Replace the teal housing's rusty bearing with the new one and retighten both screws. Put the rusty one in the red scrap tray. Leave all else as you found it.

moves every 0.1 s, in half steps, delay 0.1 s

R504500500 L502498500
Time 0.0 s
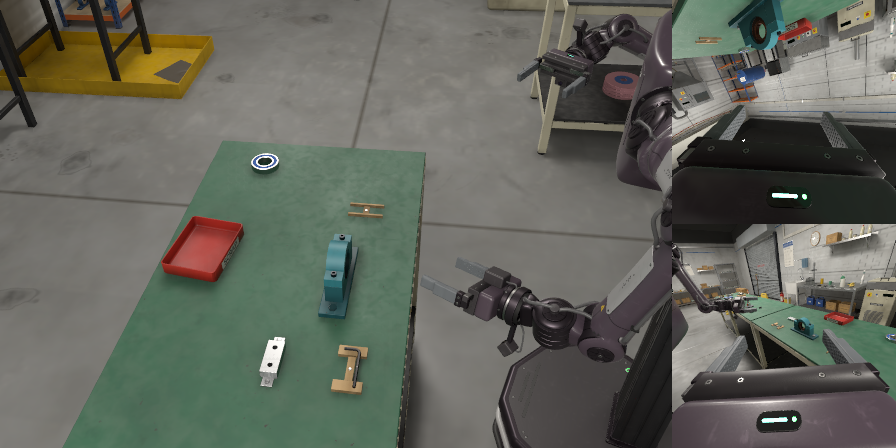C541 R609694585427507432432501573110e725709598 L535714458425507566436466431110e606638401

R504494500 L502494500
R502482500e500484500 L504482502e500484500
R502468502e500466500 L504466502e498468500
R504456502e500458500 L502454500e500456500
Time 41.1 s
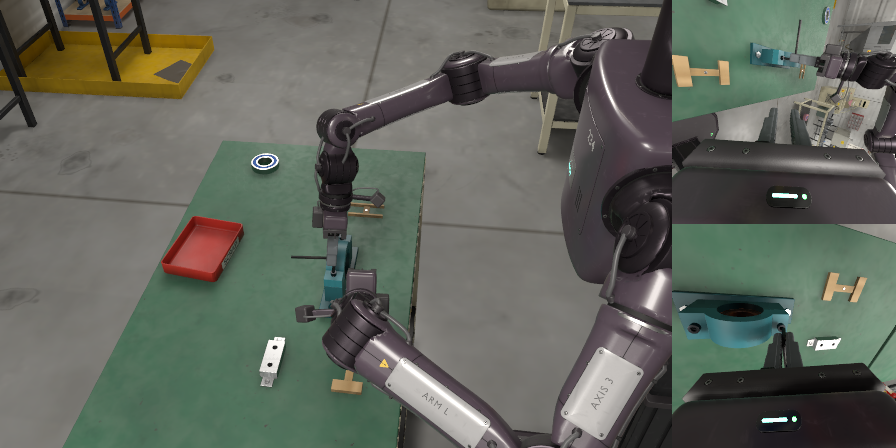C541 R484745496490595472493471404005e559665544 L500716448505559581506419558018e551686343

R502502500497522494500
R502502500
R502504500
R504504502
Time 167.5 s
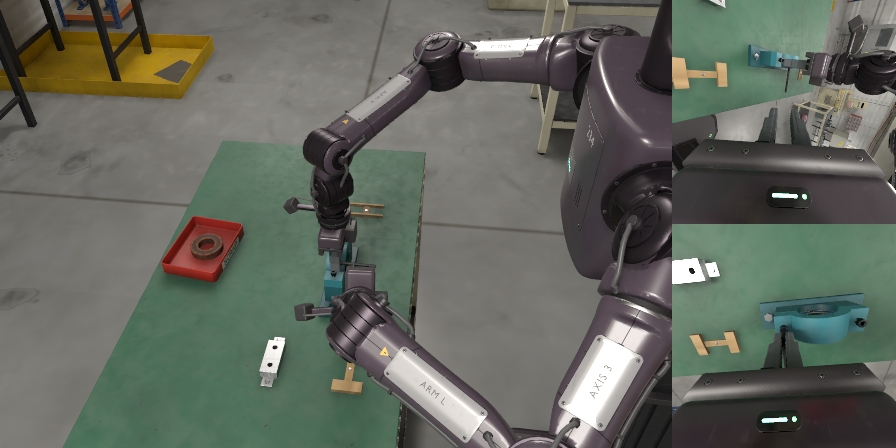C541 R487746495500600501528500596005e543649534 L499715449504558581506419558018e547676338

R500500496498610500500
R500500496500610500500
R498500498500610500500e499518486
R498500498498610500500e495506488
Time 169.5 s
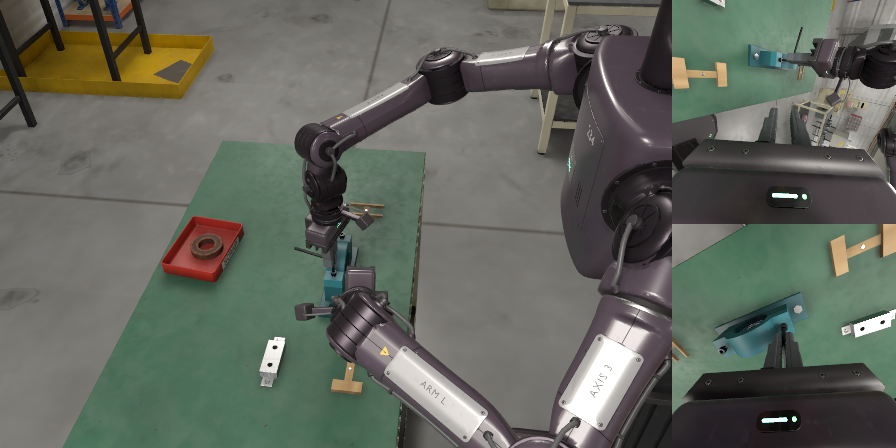C541 R484745496500600500456500410005e545657533 L499715449504558581506419558018e547676338

R502496496500408502500
R504498496500390502500
R503498494502388504500
R506498495503386508500e494478503
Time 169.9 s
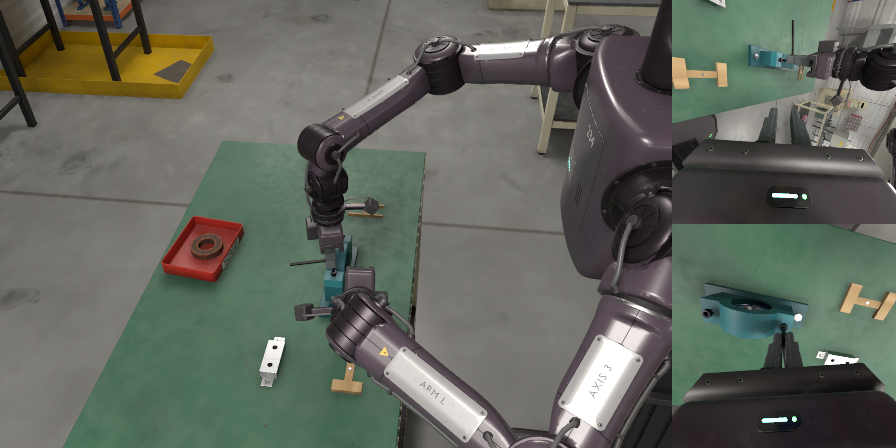C541 R484745495498600500522500403005e543651533 L499715449504558581506419558018e547676338

R508498495505386508500
R508498497507388507500
R508498497507388509500
R508498499509386511500
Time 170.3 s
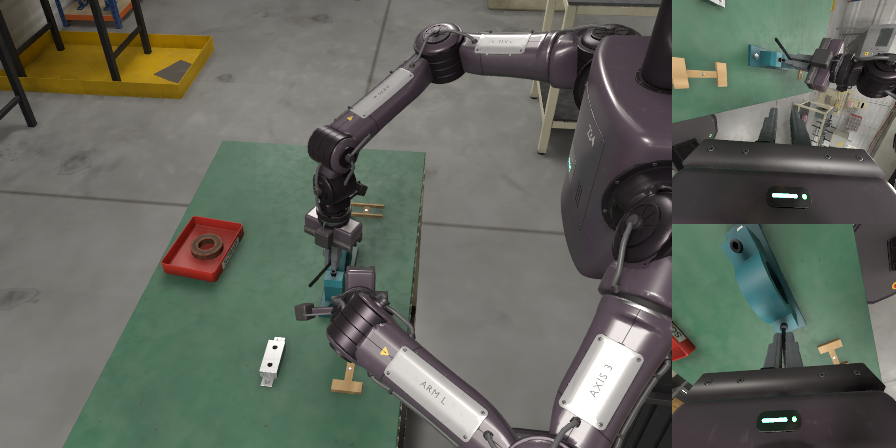C541 R485745494492600500589507455005e543646535 L499715449504558581506419558018e547676338

R510500501511386511500
R510500501513388511500
R510500501515388511500e498472502
R508500503519388512500e496466498
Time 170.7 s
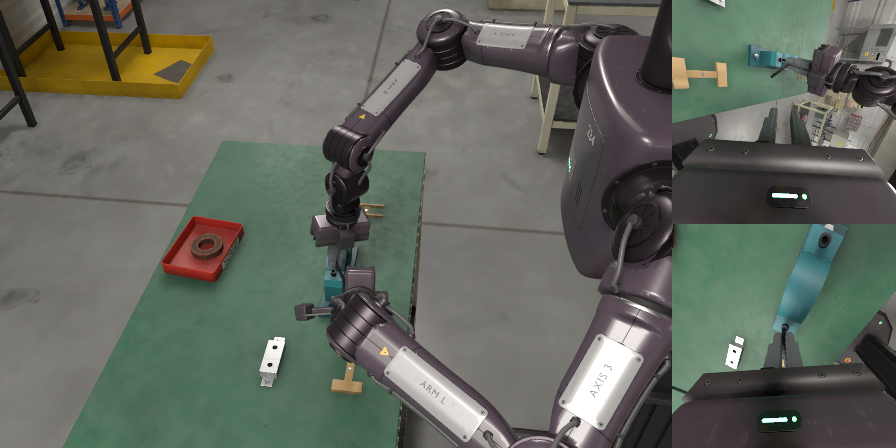C541 R487745494485599499590515540005e545641539 L499715449504558581506419558018e547676338

R507500505521388512500
R507500505523390510500e502482504
R505498506523390510500e505490508
R505500508525390510500e505496510
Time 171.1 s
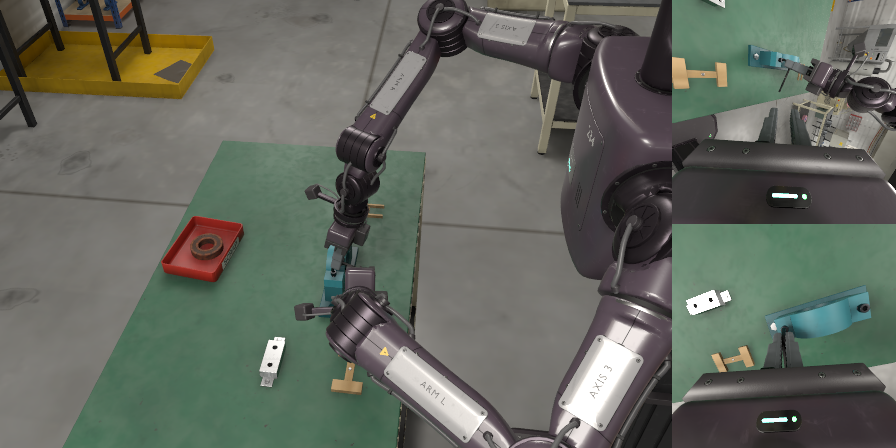C541 R487745495477597499527508596005e545634540 L499715449504558581506419558018e547676338

R503500508527390510500e505494506
R501498506529390509500e503500506
R499498506531392509500e505506508
R498498504533392505500e502504502
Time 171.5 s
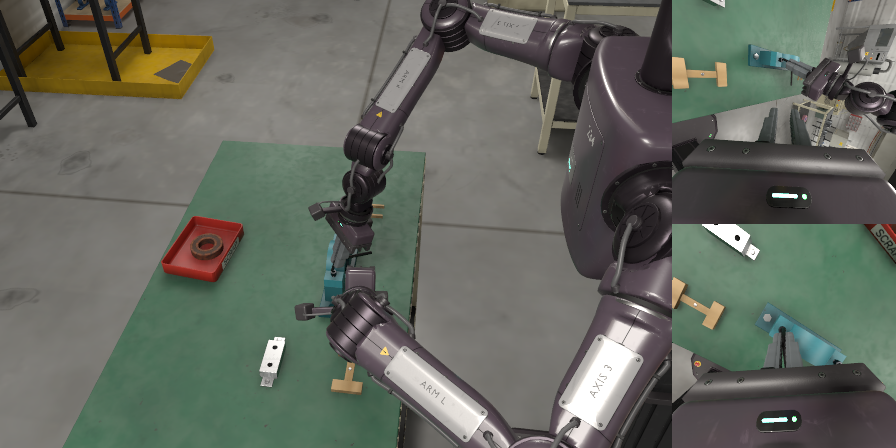C541 R487745496472596498446486583005e547633542 L499715449504558581506419558018e547676338

R498496502533390505500e498502500
R498496502532390503500e498504500
R498498502530400503500e500510500 Le498502504
R498498500520438502500
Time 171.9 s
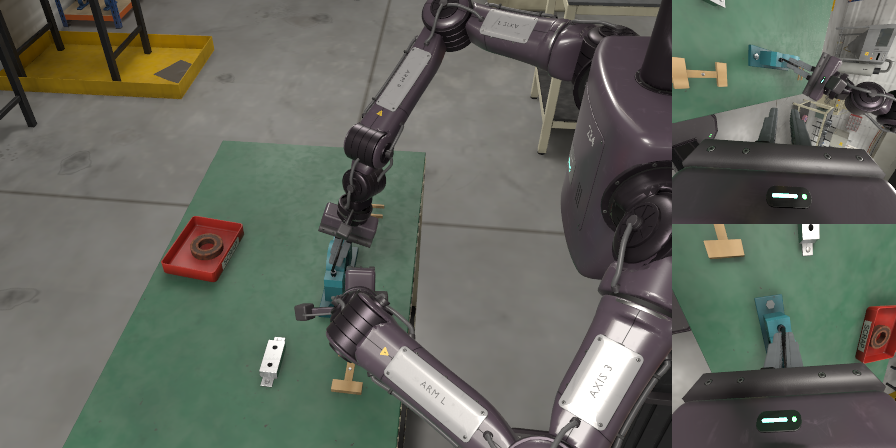C541 R486745497471596497405471511005e548633543 L499715449504558581506419558018e547676338

R500500500508478501500
R502502500
R504504500
R506504501
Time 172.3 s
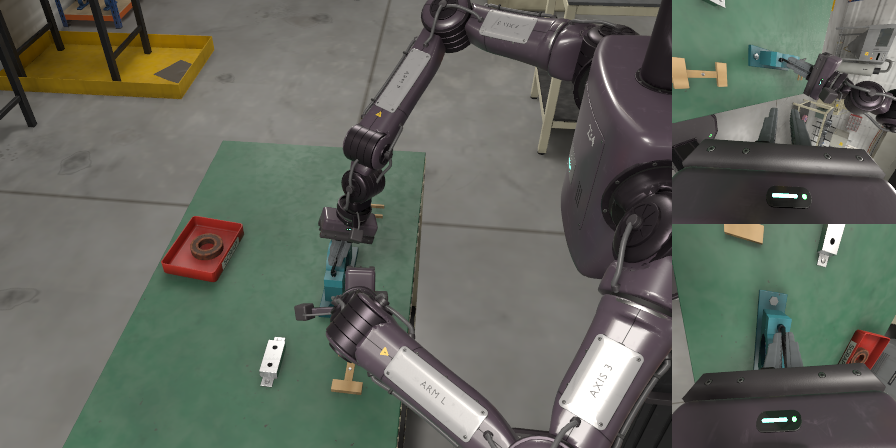C541 R486746497470595498405470491005e547634543 L499715449504558581506419558018e547676338

R508504501
R510504501
R510504501500500496500
R504504502500500482500
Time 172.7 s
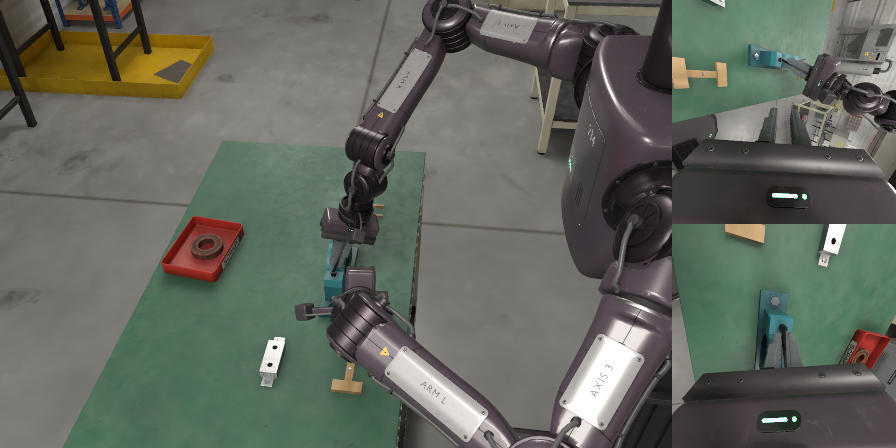C541 R487746497470595498405470492005e548634543 L499715449504558581506419558018e547676338

R502504502503500468500
R500504502505500461500
R498504500505500463500
R500504500504500478500
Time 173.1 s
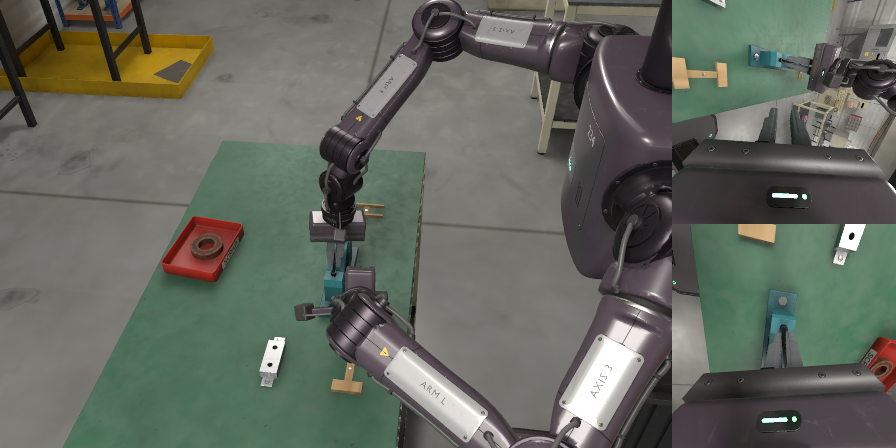C541 R486747497493600499401493491005e542634535 L499715449504558581506419558018e547676338

hold
hold
hold
hold
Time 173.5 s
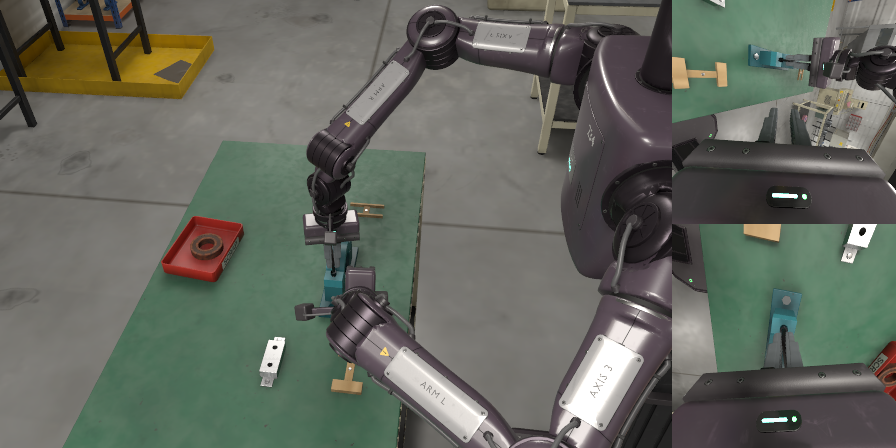C541 R485747497499600500400499491005e539635529 L499715449504558581506419558018e547676338

hold
R506500501500548500500
R508500501500594500500
R510500499498608500500
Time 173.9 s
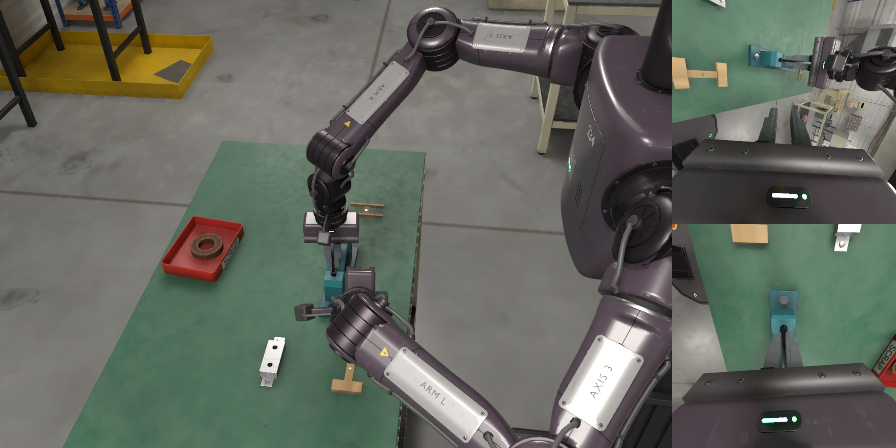C541 R486747497500600501401500516005e539636530 L499715449504558581506418558018e547676338

R508500497498610500500
R508500497498612500500
R508500495500610500500
R506500495500610500500
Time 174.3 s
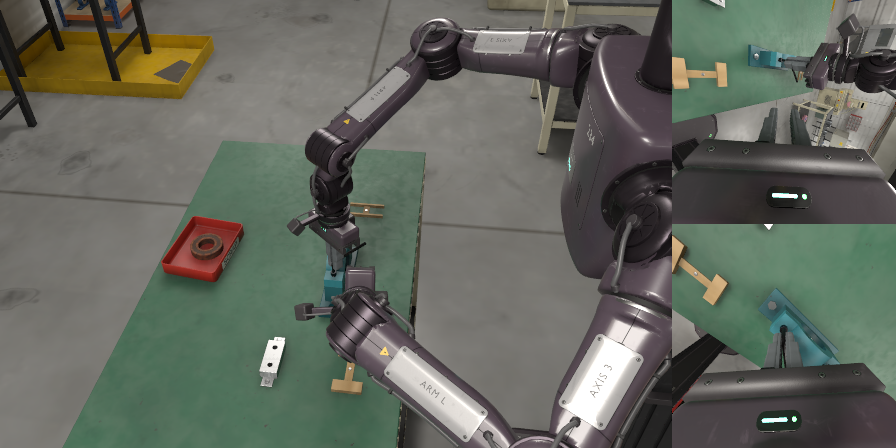C541 R487747496500600500446500584005e541643533 L499715449504558581506419558018e547676338

R506500495500610500500
R503500494500610500500
R501500494498610500500
R502500496498610502500
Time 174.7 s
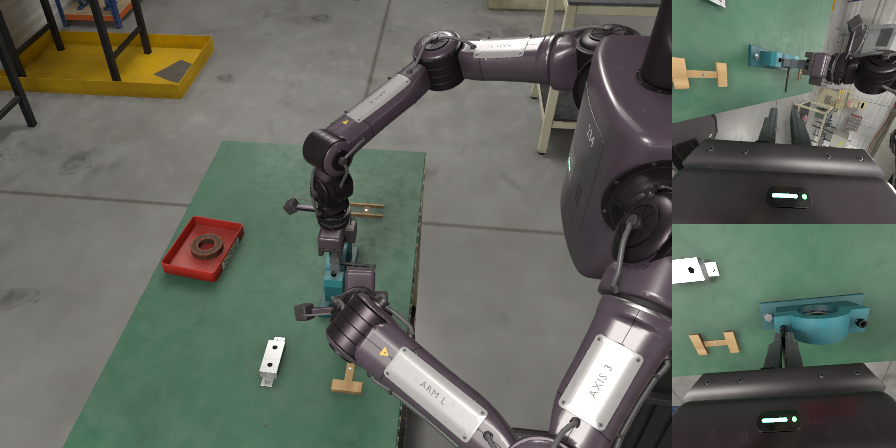C541 R487747495500600501528499596005e543649534 L499715449504558581506419558018e547676338

R500500496500610502500
R500500496500610500500
R498500498498610500500e495514486
R498500498498610500500e493502489
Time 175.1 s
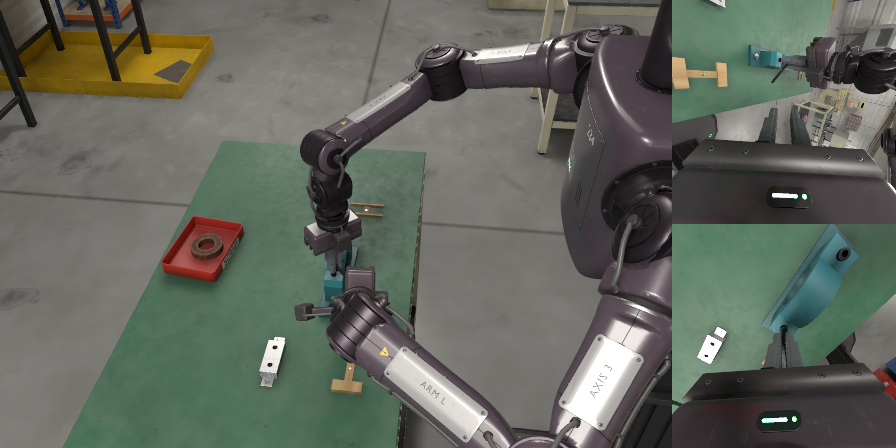C541 R486747494499600500591500542005e544655533 L499715449504558581506419558018e547676338

R498500500500610500500e493502487
R498500500500610500500e495502488
R498500502498610500500e495502490
R498500504498608500500e493498491
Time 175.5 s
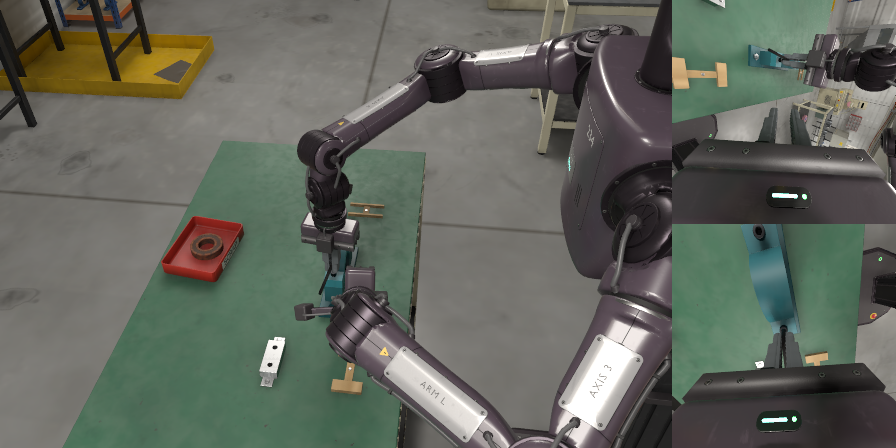C541 R485747494500600500592501460005e544655532 L499715449504558581506419558018e547676338

R498500504500608500500
R501500506500610500500e497504492
R501500506500610500500e500500496
R503500506500610500500e497502494
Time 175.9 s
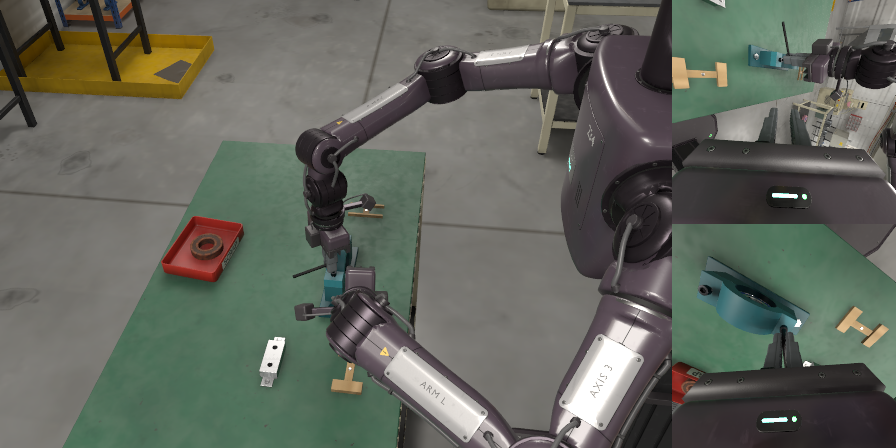C541 R484747495500600500531500405005e544655532 L499715449504558581506419558018e547676338

R503500506500606500500
R505500506498582500500
R504496504498554502500
R504492502500528500500
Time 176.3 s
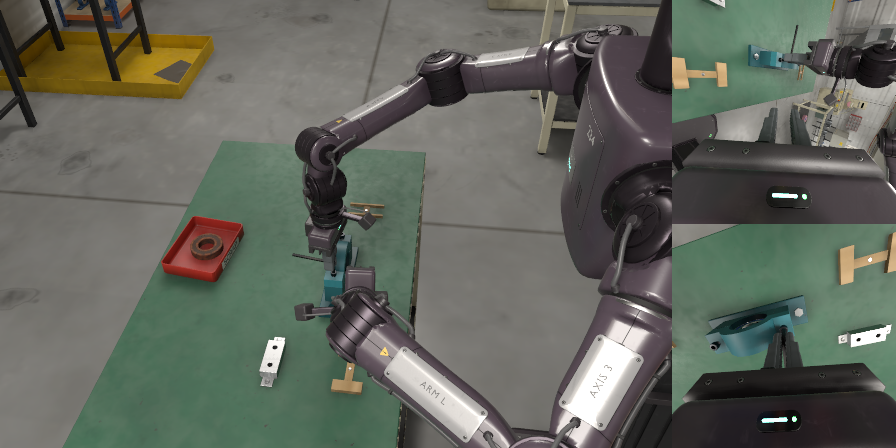C541 R484747496500600500463500407005e545657532 L499715449504558581506419558018e547676338

R502486502
R502486500
R502492500500492502500e492484497
R502496498500450502500e488468497
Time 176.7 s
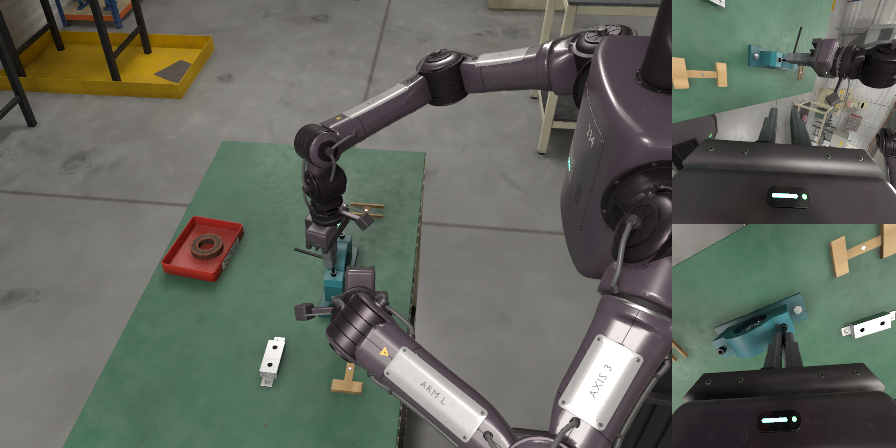C541 R484745496500600500456500410005e545657533 L499715449504558581506419558018e547676338

R502496496500408502500
R503498494502390504500
R506500495502388504500e494476501
R506498495503388506500
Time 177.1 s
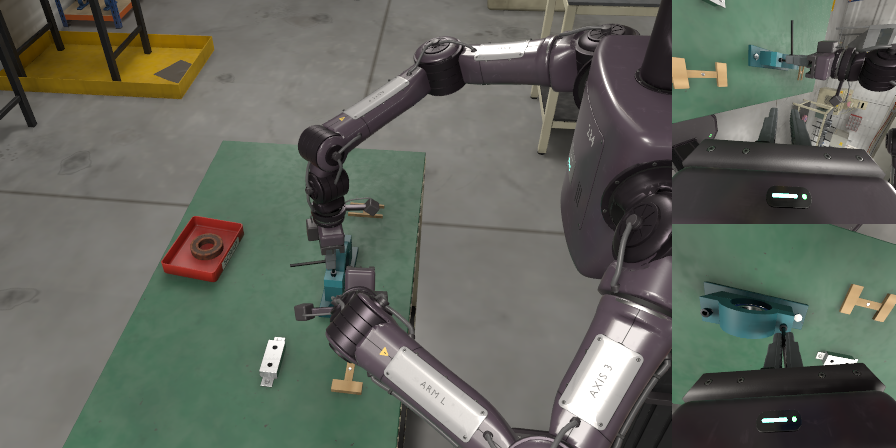C541 R484745495498600500524501403005e544652533 L499715449504558581506419558018e547676338

R506496495505386508500
R508498497507386509500
R508498497507388509500
R508498499509388509500
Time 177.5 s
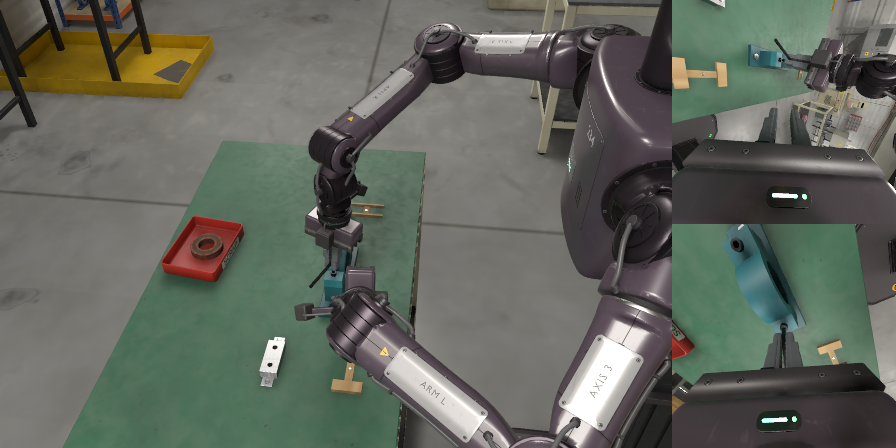C541 R485745494492600500590507456005e544646536 L499715449504558581506419558018e547676338

R510500499511388511500
R510500501513388511500
R508500503515388511500e498468502
R508500503519386512500
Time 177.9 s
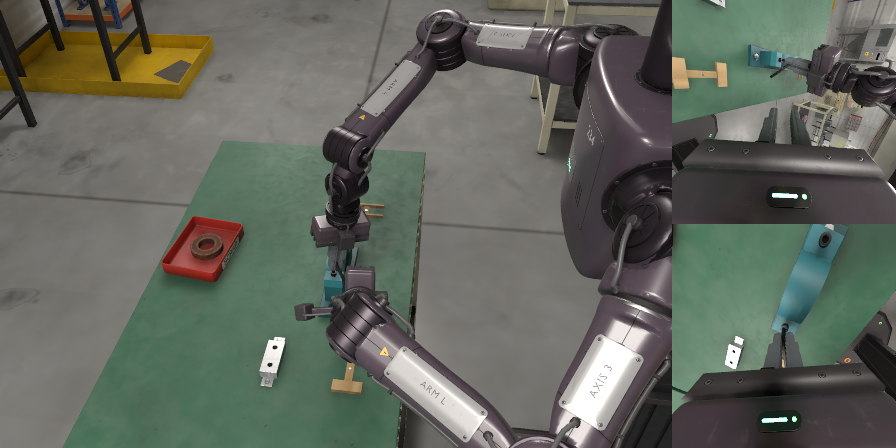C541 R487745494485599499590514541005e545641539 L499715449504558581506419558018e547676338

R508500503521388512500
R507500507521390512500e503484506 Le496502502
R505498508523390510500e507490509
R505498508525390510500e505494508
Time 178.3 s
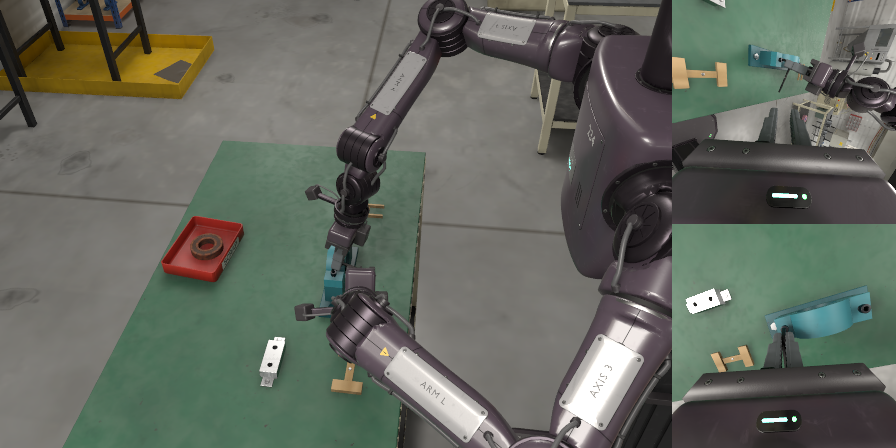C541 R488746495477597498526508596005e545634540 L499715449504558581506418558018e547676338

R503500506527390510500e500492502
R500498504529390509500e505504508
R499498506531390509500e507510509 Le497502506
R499500506533390507500e502506504
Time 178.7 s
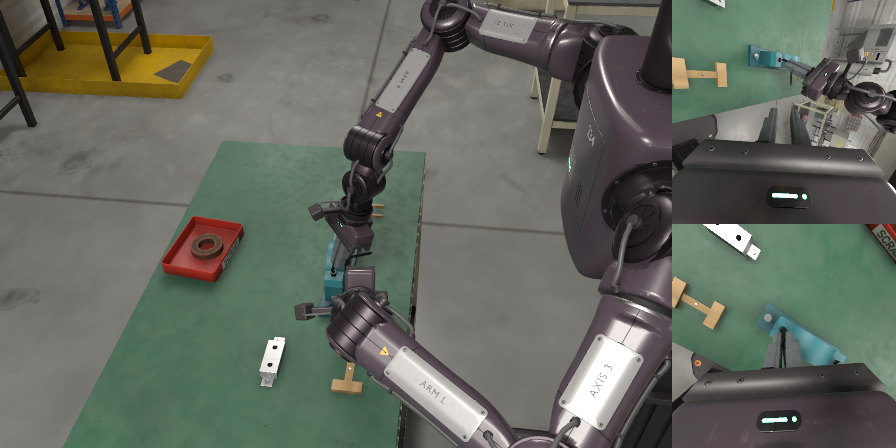C541 R487746496472596497445486582005e547633542 L499716449504558581506419558018e547676338

R496496504533390505500e496500498
R498498502532392503500e498506500
R498496500530398503500e500508498 Le498502504
R500498500520438502500
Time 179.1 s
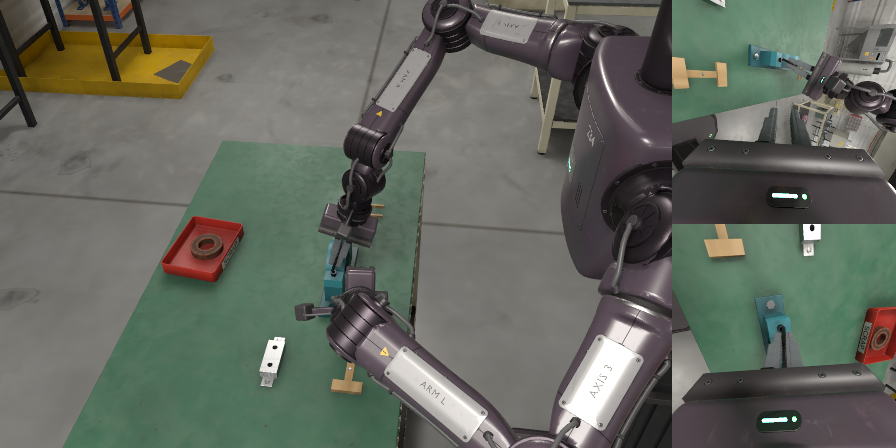C541 R486745497471596497405471510005e548634543 L499715449504558581506419558018e547676338

R500500500506480501500
R502502500
R504504502500500500500
R506504501
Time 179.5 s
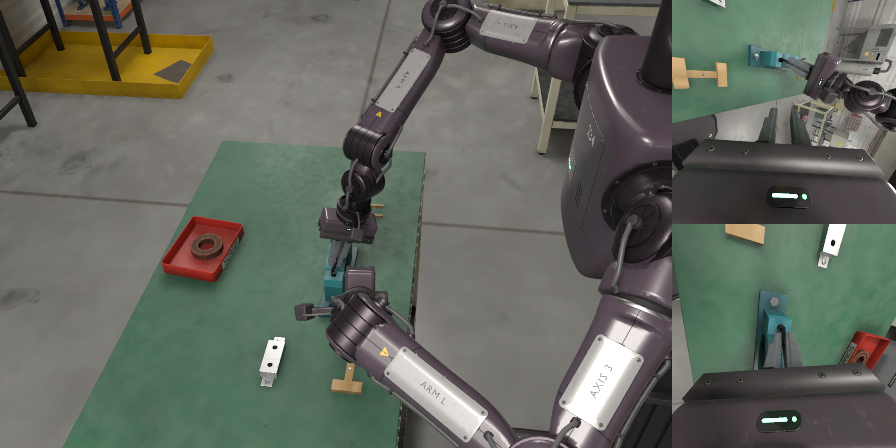C541 R486746497471596497405470491005e548634543 L499715449504558581506419558018e547676338

R508504501
R510504501
R510504501502500496500
R506504501503500484500
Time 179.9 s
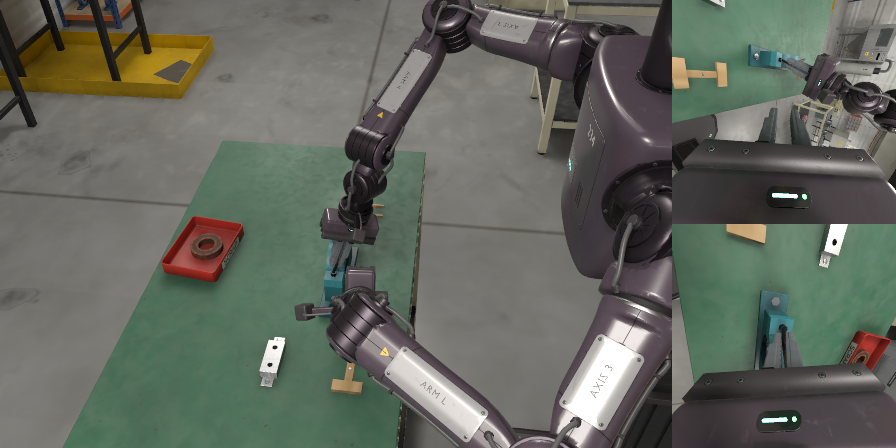C541 R487746497470595497405470491005e548634543 L499715449504558581506419558018e547676338

R502504502503500468500
R500504502505500461500
R498506500505500463500
R500504500504500478500
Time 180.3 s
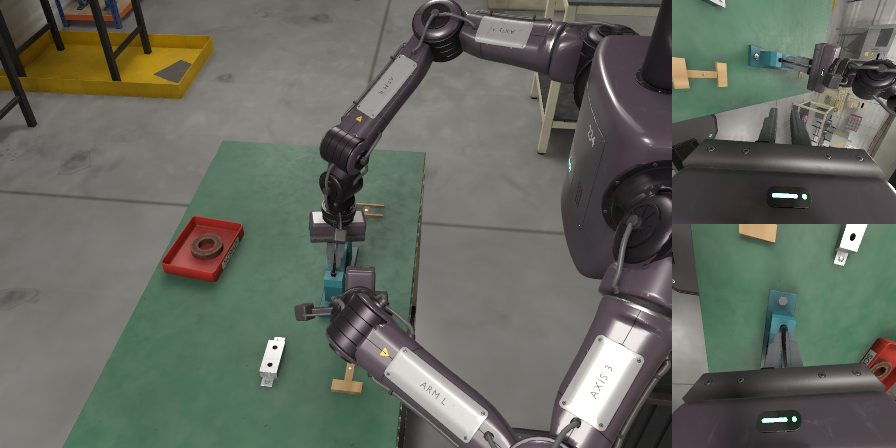C541 R486747497493600499401493490005e542634535 L499715449504558581506419558018e547676338

hold
hold
R506502501498548500500
R508500501498594500500
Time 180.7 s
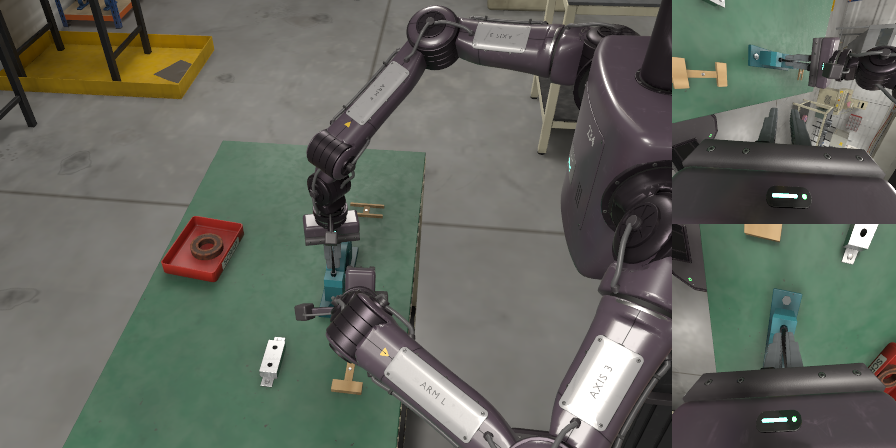C541 R485747497499600500400499495005e539635529 L499715449504558581506419558018e547676338

R510500499500610500500
R510500497500612500500
R508500497498612500500
R508500495498612500500
